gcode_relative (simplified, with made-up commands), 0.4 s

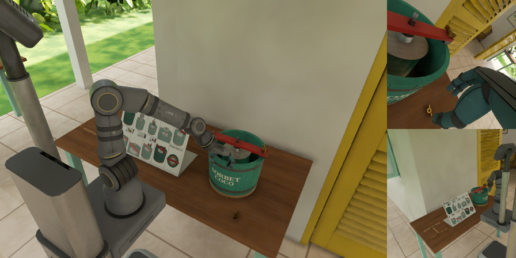R 352 -240 958, 0 1 -100, 47 -88 -1, 43, tips 13 11 105, 18 67 105, 4 68 106. Base. Camera -374 -559 1700, 69 42 -59, 53 -85 1

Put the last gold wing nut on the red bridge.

G91 G1 X-3.4 Y-14.2 Z-16.6 A0.2 B0.2 C17.0 S42.8
